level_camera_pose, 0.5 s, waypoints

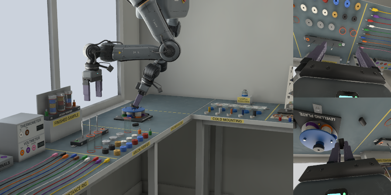R -63 552 2637, -44 90 2, -5 0 -100, 16. L -251 416 2158, 0 100 0, -42 0 -91, 94. Base. Camera 662, 0 19 98, 100 1 0
R484638909456590502495500400016 L437604789500600500458500409094 B500500500

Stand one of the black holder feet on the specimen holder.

R473633931436567463550500413010 L437604790
